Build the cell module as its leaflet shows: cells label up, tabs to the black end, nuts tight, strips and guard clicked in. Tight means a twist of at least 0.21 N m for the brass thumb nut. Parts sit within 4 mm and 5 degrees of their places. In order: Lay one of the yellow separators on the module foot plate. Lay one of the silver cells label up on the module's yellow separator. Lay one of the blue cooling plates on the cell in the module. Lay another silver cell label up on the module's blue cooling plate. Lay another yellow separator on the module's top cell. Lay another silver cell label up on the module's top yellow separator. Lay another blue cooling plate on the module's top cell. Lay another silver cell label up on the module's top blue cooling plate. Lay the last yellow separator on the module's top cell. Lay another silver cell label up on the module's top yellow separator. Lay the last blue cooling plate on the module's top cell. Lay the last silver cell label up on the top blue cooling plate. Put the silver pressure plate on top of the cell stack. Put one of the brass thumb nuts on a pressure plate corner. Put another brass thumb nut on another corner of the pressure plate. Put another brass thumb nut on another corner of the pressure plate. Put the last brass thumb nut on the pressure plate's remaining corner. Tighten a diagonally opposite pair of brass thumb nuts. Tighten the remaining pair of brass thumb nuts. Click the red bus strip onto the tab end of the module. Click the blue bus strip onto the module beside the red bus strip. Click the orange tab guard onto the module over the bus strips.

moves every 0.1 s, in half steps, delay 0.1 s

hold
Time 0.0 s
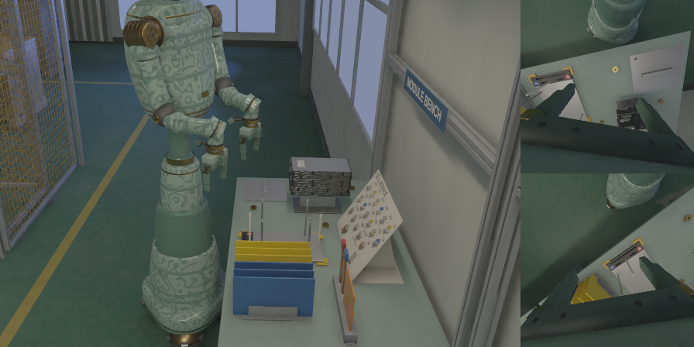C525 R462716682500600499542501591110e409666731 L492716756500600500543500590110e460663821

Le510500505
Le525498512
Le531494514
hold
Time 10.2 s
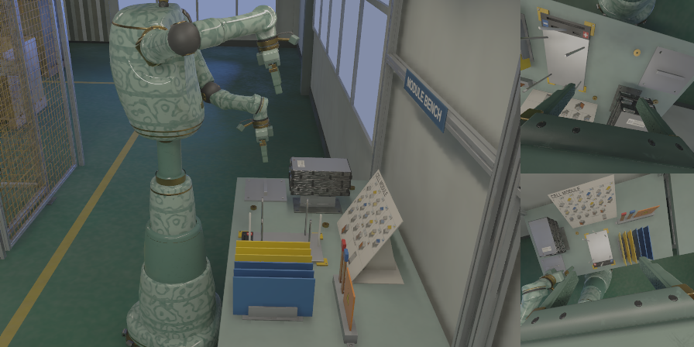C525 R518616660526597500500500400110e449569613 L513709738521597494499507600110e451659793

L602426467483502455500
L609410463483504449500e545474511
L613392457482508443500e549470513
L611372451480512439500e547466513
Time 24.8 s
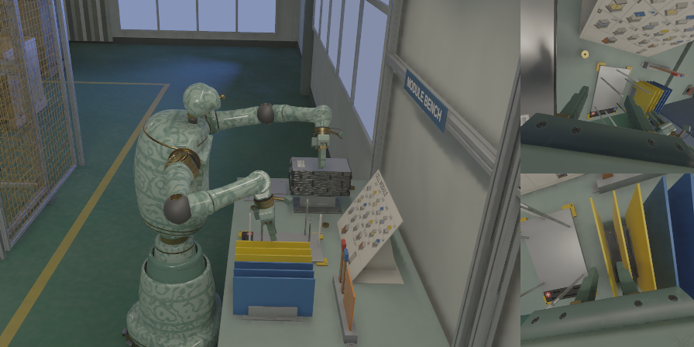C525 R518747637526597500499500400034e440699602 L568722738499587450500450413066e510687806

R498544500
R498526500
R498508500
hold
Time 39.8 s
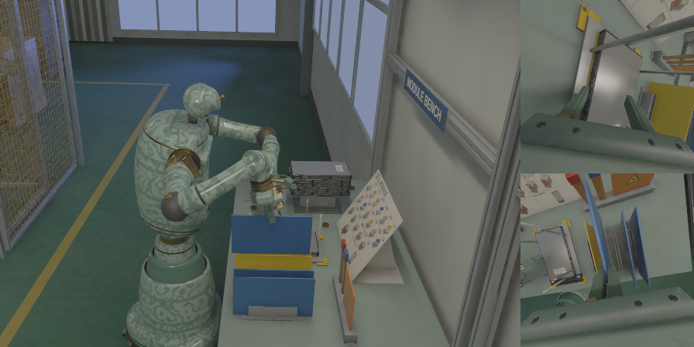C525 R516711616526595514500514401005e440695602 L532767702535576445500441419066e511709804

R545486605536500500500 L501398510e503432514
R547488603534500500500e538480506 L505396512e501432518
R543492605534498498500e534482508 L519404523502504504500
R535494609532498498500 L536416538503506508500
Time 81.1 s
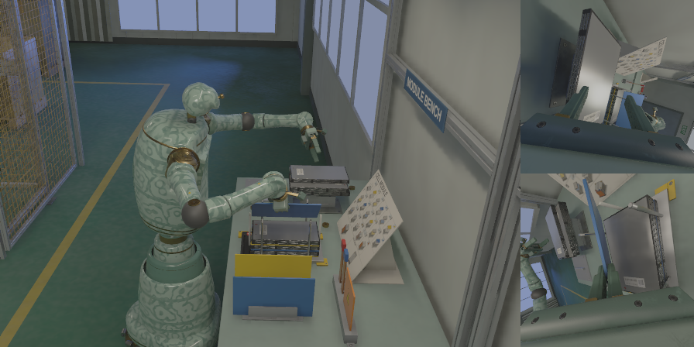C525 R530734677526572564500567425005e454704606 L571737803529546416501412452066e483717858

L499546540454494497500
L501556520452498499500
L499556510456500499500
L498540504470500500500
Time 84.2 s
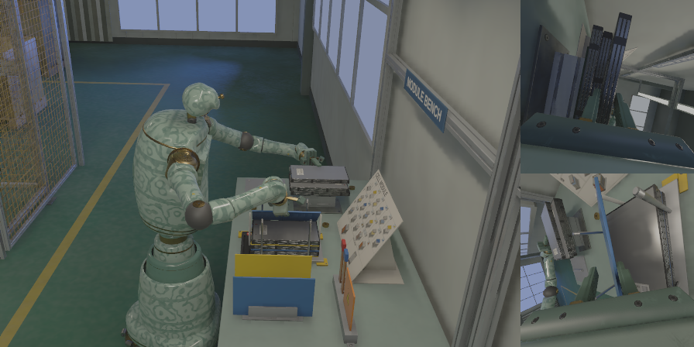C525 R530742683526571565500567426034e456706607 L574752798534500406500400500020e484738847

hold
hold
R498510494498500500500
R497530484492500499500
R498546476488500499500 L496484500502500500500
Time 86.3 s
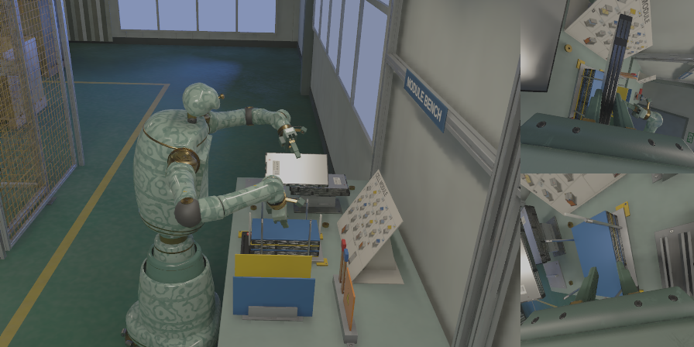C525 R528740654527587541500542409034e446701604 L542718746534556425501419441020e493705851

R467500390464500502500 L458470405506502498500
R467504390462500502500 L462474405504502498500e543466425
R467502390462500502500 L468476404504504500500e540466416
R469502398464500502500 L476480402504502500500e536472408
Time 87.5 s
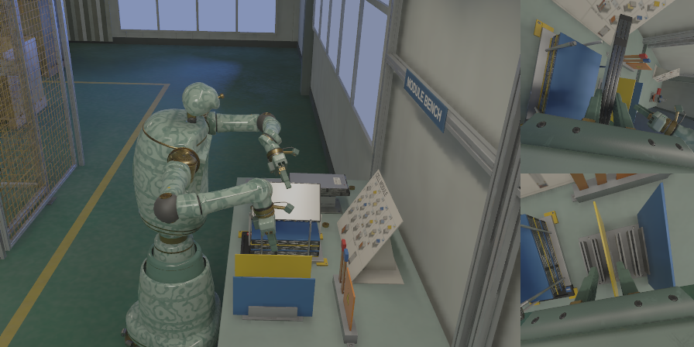C525 R518740617526596500500500400034e433697602 L532731695534566433500429429020e510700804

L498518500
R498498500
L498492504
hold
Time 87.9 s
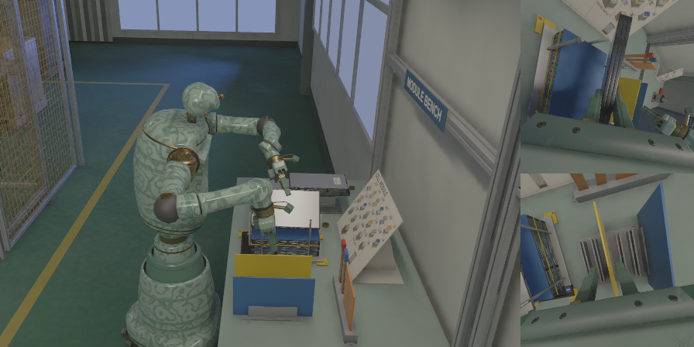C525 R518740616526596500500500400034e433697602 L532734694534567433500429429020e510702804

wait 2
L498490502494500500500
hold
L498492502494500502500
hold
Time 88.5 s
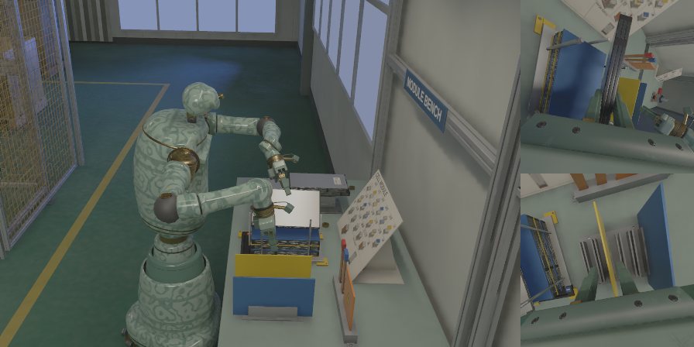C525 R518740616526596500500500400034e433697602 L532734695533566433500429430020e510703804

hold
R498516502 L496500496
R498534502 L497510492496500498500
R498540500 L497516490
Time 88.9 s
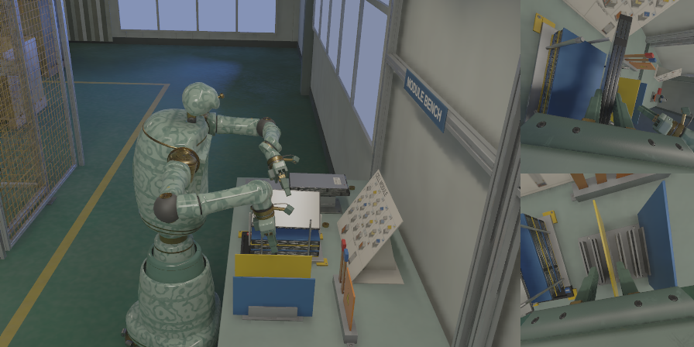C525 R518744616526596500500500400034e432697602 L532736693534566433500429430020e510704803

R498540500 L497516490496498500500
R496540502 L495516492
R496536502 L495512492496500498500
R498520500 L496504496
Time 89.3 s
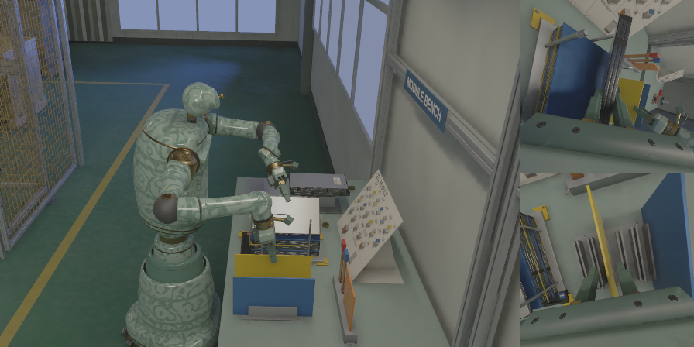C525 R518754616526596500500500400034e432698602 L532741691535566433500429430020e510707800

L496496500
R496498502
hold
R498498502500500500466 L498496500498500500540
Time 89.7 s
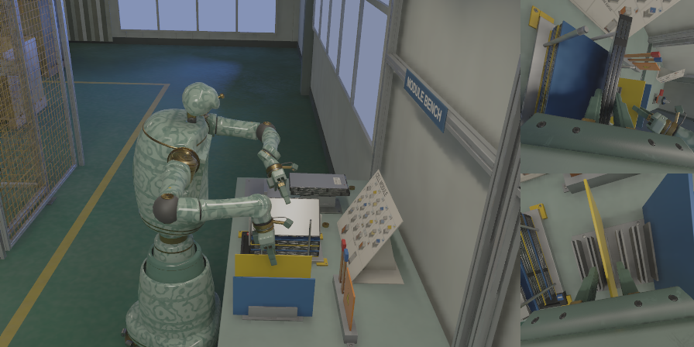C525 R518754616527596500500500400034e432698602 L532741691535566433499429430020e510707800

L498496500498500500540
L498500502498500500527
Le502496502
L498502502500500500500
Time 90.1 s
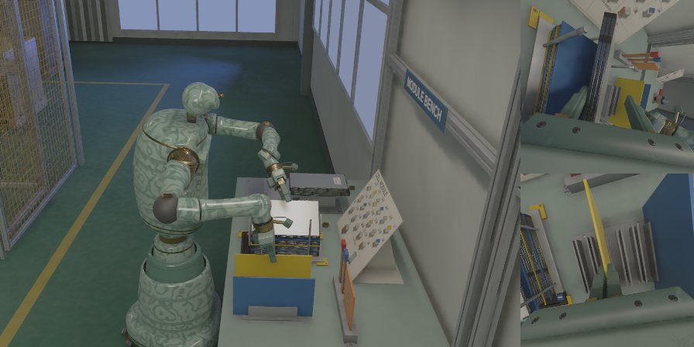C525 R518754617526596500500500400004e432698602 L532741691535565433499428430066e510707800

L498522504506500500500
R498494500 L499544508514500501500
R498472500 L499554512518500501500
R500444502 L497556514518500499500
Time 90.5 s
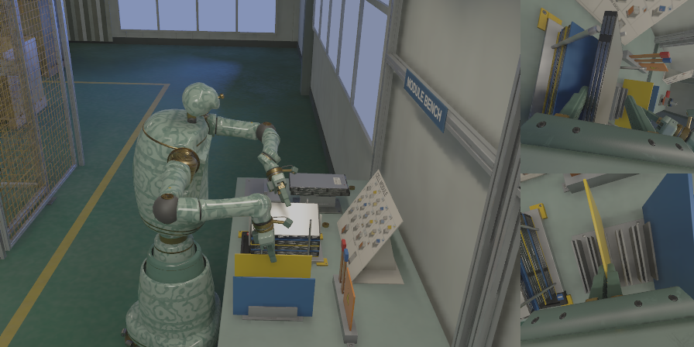C525 R517752616526597500500499400004e432698602 L532749693535571439500435424066e510708799

R503422510502500498500 L497550516514500499500
R507408520506500498500 L497540520512500501500
R508400533510500501500 L498524524
R512398537510500499500 L498508524
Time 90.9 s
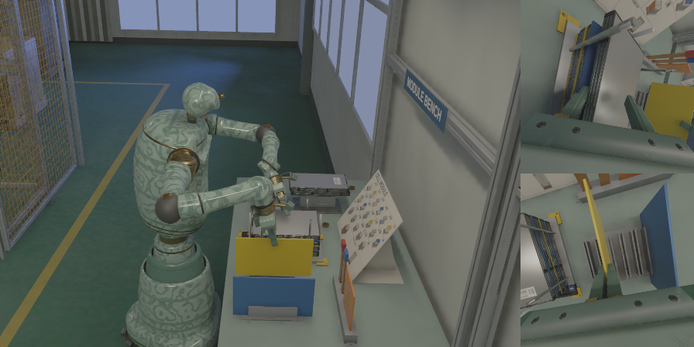C525 R519734620526597503500503400004e436697603 L532758697535576445500441419066e509710800

R517404549518500497500 L499496522
R522412562530500498500 L499482520
R529428576540500499500e552492507 L497462518502500500500e503466514
R534444588546500499500 L501438516e503452512
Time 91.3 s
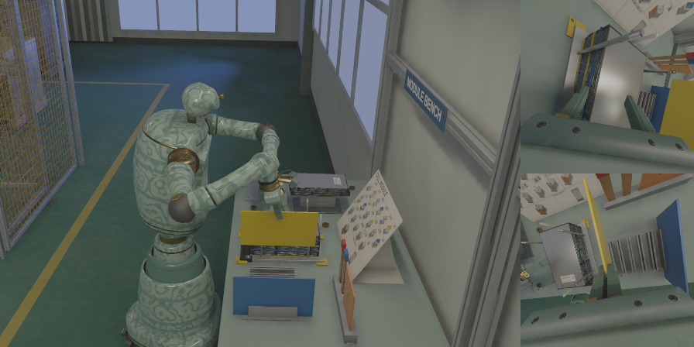C525 R523715633526594523500524403004e447697604 L532754701535576445499441419065e510706804

R532458596548500497500 L503418516e503446516
R527474604546500497500 L508414525502502502500e500448524
R519492609538500498500 L533442542503506508500e498466538
R511508607530500500500 L558478560505510514500
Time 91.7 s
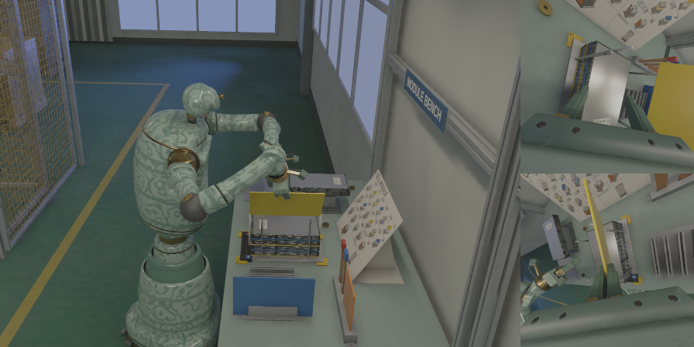C525 R529710656527581552500554416004e454699606 L535739707532578446499443418065e510696809

R508526599524500500500 L572500569505512518500
R504542586520498499500 L576508569505512518500
R500562562514498499500 L574512567505512518500
R499574540508500501500 L574512569507512518500
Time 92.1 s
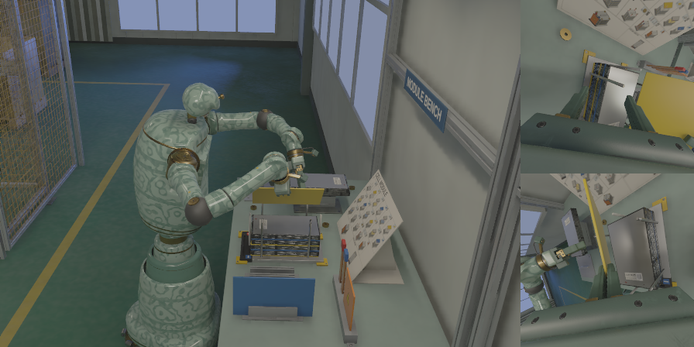C525 R531719674527572564501566425004e456703606 L552740722516583446500446416065e509698816

R499574522 L574512569507512518500
R497566510 L570514567505510516500
R496538504 L554526558503508510500
R496512500 L539540549504506506500
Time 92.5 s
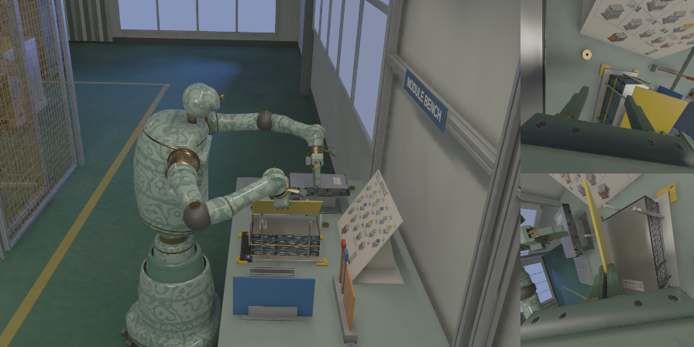C525 R531733677526572565500567426004e455707606 L566744737501586448500448414065e510699812

R498500500 L523544544
L512540537
L506524538
R498496500502500498500 L501508540
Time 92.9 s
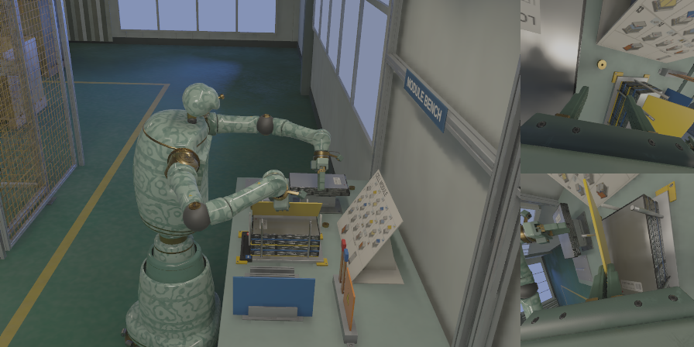C525 R531733677526572564500567426004e455707606 L570752745499586449499449414065e509703813

L501500542
L501500544
L499500544
L500500538
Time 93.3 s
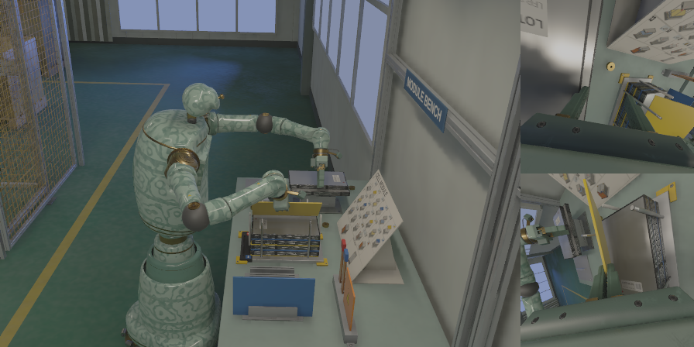C525 R530733677527571565500567426004e454707606 L570752754500586449499449414065e508703820

L499494518
L498484496
L498464496
R498498500 L499452514496498498500
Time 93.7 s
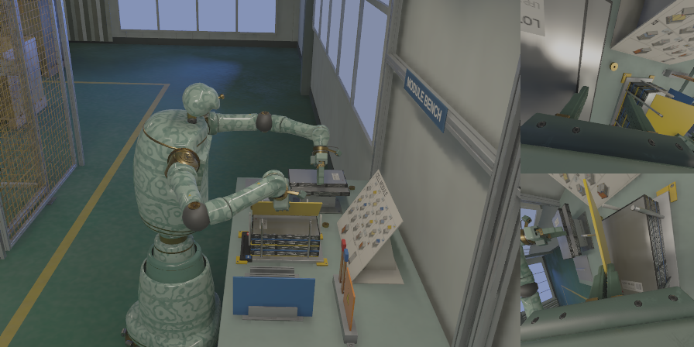C525 R531733677527571565500567426004e454707606 L570749756500586449500449414065e508701821

L499460550484494493500
L499480580477490490500
L498492592473488490500
L498494592471488488500
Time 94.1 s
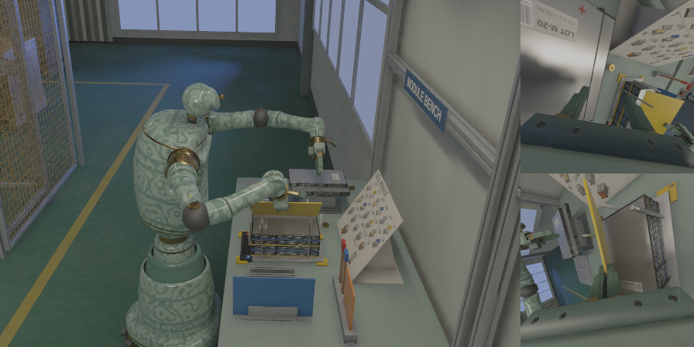C525 R530733677527571565500567426004e454707606 L570743771509577437501437422065e501704839

L498494592471488488500
L500494594471488488500
L500496596471488490500
L498496592469488490500
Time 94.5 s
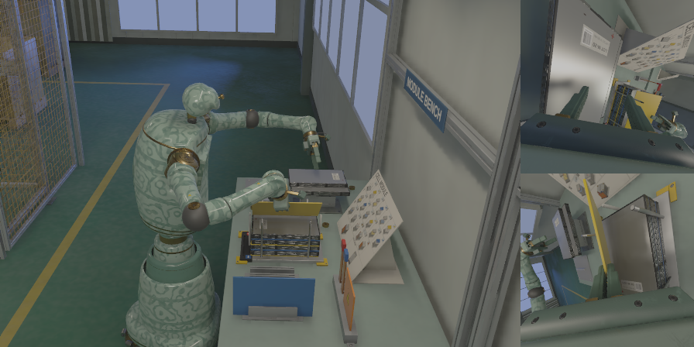C525 R530733677527571565500567426004e454707606 L570742791522560423502421438065e488711855

L498504586465488490500
L499516576462490492500
L500536554456494495500
L502552530452496499500
